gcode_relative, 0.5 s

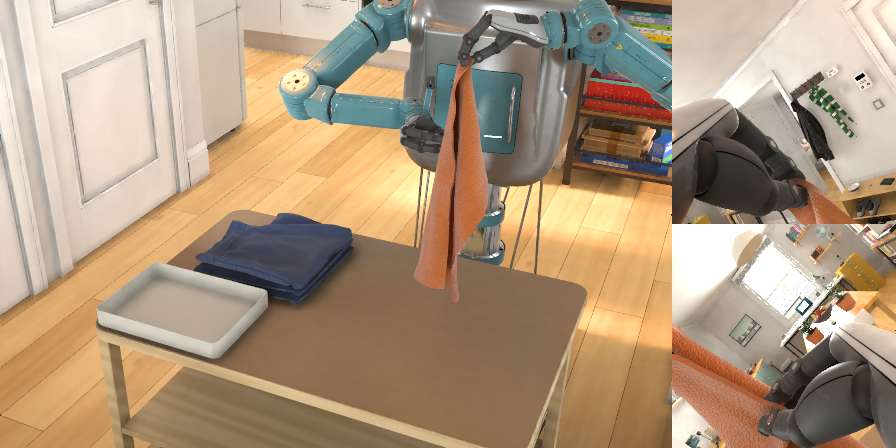R 464 36 1182, 45 89 8, 89 -45 0, 0, tips 15 36 125, 21 52 126, 4 51 127. L 514 86 1369, 19 -67 -72, -46 59 -67, 0, tips 14 -39 126, 21 -52 126, 3 -50 126. Base. Camera 1956 509 1829, -80 -38 -47, -43 90 0

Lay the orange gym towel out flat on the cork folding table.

T1 G91 G1 X0.9 Y-2.5 Z0.9 A-0.5 B-0.2 C1.5 S0.0
T1 M100 (thumb) 0.5 2.5 -1.1
T1 M100 (index) -0.5 -1.7 -1.1
T1 M100 (middle) 0.0 -1.0 -0.5
T2 G91 G1 X0.8 Y1.5 Z-1.3 A0.3 B0.7 C1.0 S0.3
